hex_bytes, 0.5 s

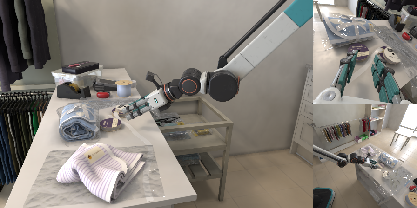R -85 356 863, -79 53 31, 37 0 93, 45. Camera 429, 0 36 93, 100 -1 0

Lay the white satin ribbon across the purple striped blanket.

6A180A9598067FE7F9B3F
